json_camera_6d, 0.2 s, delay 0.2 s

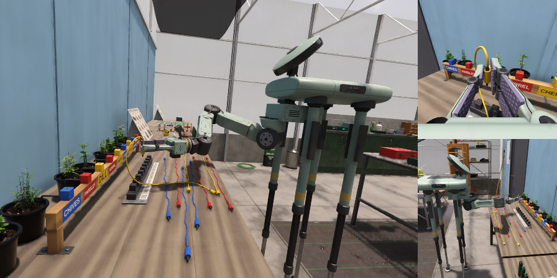R -231 29 789, -84 1 -55, -54 -17 82, 12. Base. Camera 1174, 8 -98 -16
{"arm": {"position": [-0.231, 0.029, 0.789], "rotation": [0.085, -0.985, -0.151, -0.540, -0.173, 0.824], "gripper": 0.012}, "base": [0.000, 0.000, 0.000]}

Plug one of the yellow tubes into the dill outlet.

{"arm": {"position": [-0.253, 0.110, 0.759], "rotation": [0.058, -0.984, -0.170, -0.402, -0.178, 0.898], "gripper": 0.000}, "base": [0.000, 0.000, 0.000]}
